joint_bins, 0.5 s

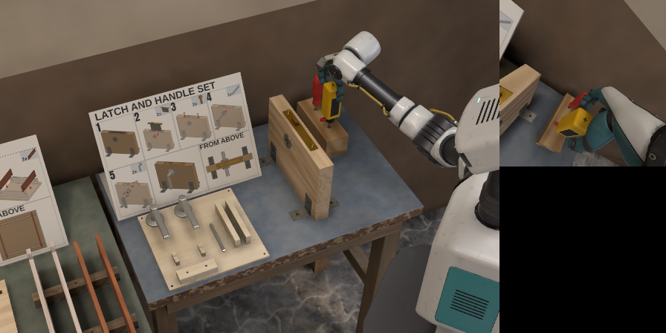R joints 32 46 65 25 -69 23, 504 -653 209, 0 0 -100, 75 -66 0, 70, tips 15 4 124, 24 89 125, 6 88 125, -10 40 66, -22 39 59. Torso joints 401. Base. Camera 5 871 1498, 31 -63 -71, -90 -44 0

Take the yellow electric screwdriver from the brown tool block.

124 124 122 125 138 129 169 128 131 128 128 128 128 128 125 128 128 128 129 128 128 128 128 128 128 128
